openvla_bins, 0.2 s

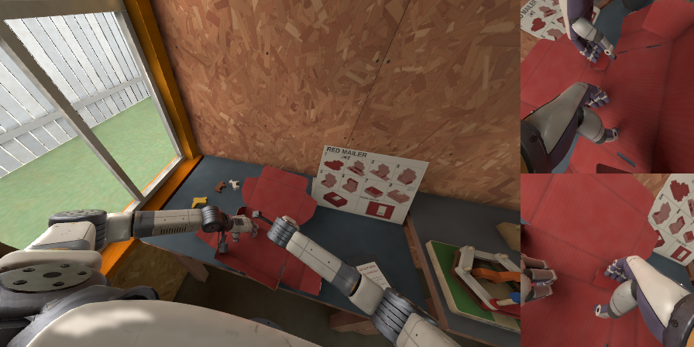R 84 254 728, -13 72 68, 55 -52 65, 64, tips 15 7 125, 21 85 126, 4 87 125, -12 87 121, -28 89 109. L -66 276 752, 0 70 72, -94 25 -24, 57, tips 15 -14 124, 21 -85 125, 4 -86 125, -12 -87 122, -28 -89 109. Camera 749, 0 -70 -72

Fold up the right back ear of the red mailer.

134 131 111 135 109 124 173 128 128 128 128 129 127 128 128 128 128 128 128 128 128 128 128 128 128 128 128 128 166 128 128 128 128 128 128 128 128 128 128 128 128 128 128 128
